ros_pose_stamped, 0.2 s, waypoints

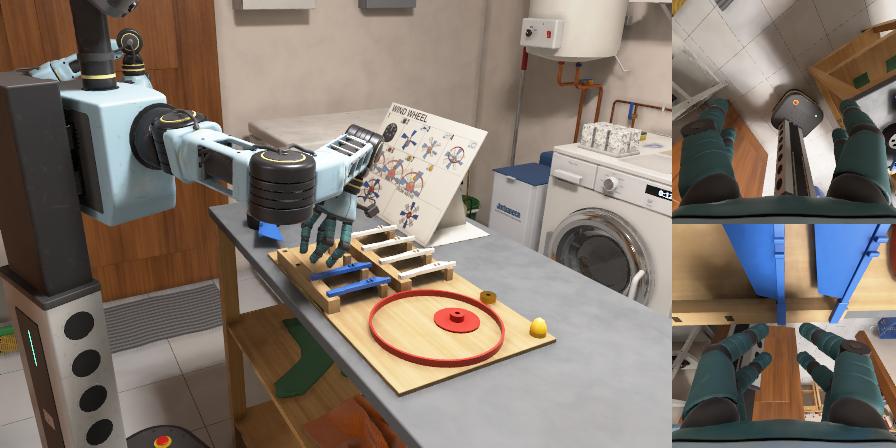R 243 -387 92, -41 14 -90, -36 -93 2, 31, tips 18 -23 131, 19 24 131, -19 23 131, -19 -22 131. L 349 401 216, 0 0 -100, 57 -82 0, 112, tips 19 66 131, 19 -66 131, -19 -66 131, -19 66 131. Base. Camera -475 -1073 553, 69 62 -37, 67 -75 0
right_pose: {position: {x: 0.2434, y: -0.3867, z: 0.0920}, orientation: {x: -0.958, y: 0.181, z: 0.220, w: 0.030}}
right_gripper: {position: 0.0307}
right_thumb: {thumb_x: 0.0182, thumb_y: -0.0233, thumb_z: 0.1314}
right_index: {index_x: 0.0186, index_y: 0.0236, index_z: 0.1309}
right_middle: {middle_x: -0.0186, middle_y: 0.0227, middle_z: 0.1310}
right_ring: {ring_x: -0.0186, ring_y: -0.0223, ring_z: 0.1306}
left_pose: {position: {x: 0.3486, y: 0.4009, z: 0.2163}, orientation: {x: -0.954, y: -0.300, z: 0.000, w: 0.001}}
left_gripper: {position: 0.1117}
left_thumb: {thumb_x: 0.0186, thumb_y: 0.0661, thumb_z: 0.1311}
left_index: {index_x: 0.0186, index_y: -0.0661, index_z: 0.1310}
left_middle: {middle_x: -0.0186, middle_y: -0.0661, middle_z: 0.1310}
left_ring: {ring_x: -0.0186, ring_y: 0.0661, ring_z: 0.1310}
base: {forward: 0.0000, left: 0.0000, turn_left: 0.000}

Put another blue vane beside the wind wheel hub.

right_pose: {position: {x: 0.2437, y: -0.3844, z: 0.0886}, orientation: {x: -0.958, y: 0.181, z: 0.220, w: 0.030}}
right_gripper: {position: 0.0242}
right_thumb: {thumb_x: 0.0182, thumb_y: -0.0173, thumb_z: 0.1313}
right_index: {index_x: 0.0186, index_y: 0.0186, index_z: 0.1309}
right_middle: {middle_x: -0.0186, middle_y: 0.0177, middle_z: 0.1310}
right_ring: {ring_x: -0.0186, ring_y: -0.0183, ring_z: 0.1316}
left_pose: {position: {x: 0.3483, y: 0.4007, z: 0.2165}, orientation: {x: -0.956, y: -0.295, z: -0.001, w: -0.001}}
base: {forward: 0.0001, left: 0.0000, turn_left: 0.000}
